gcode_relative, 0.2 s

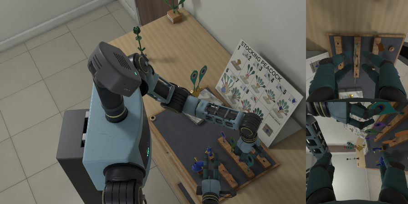R 327 60 216, 11 97 -20, 4 -21 -98, 112, tips 19 -66 131, 19 66 131, -19 66 131, -19 -66 131. L 473 149 149, 0 1 -100, -85 -52 0, 23, tips 18 20 131, 19 -20 131, -19 -20 131, -19 20 132. Base. Camera 310 -729 1669, -12 61 -78, 99 2 -14

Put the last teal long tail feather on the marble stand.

T2 G91 G1 X1.4 Y-3.4 Z-11.0 A-0.1 B-0.1 C-0.3 S24.1
